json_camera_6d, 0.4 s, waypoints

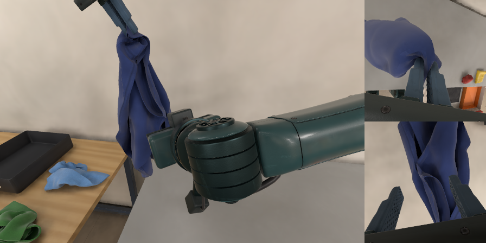R -21 21 364, -28 -6 96, -92 29 -25, 64. L -118 -208 393, 46 61 64, 89 -29 -36, 6. Base. Head 9 29. Camera 831, 0 -88 -48
{"right": {"position": [-0.021, 0.021, 0.364], "rotation": [0.266, 0.954, 0.140, -0.922, 0.294, -0.252], "gripper": 0.064}, "left": {"position": [-0.118, -0.208, 0.393], "rotation": [0.032, -0.736, 0.677, 0.889, -0.288, -0.355], "gripper": 0.006}, "base": [0.000, 0.000, 0.000], "head": [0.151, 0.499]}

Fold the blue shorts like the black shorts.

{"right": {"position": [-0.039, 0.004, 0.382], "rotation": [0.434, 0.879, 0.197, -0.882, 0.459, -0.108], "gripper": 0.064}, "left": {"position": [-0.118, -0.209, 0.392], "rotation": [0.021, -0.739, 0.673, 0.891, -0.291, -0.347], "gripper": 0.005}, "base": [0.000, 0.000, 0.000], "head": [0.147, 0.505]}
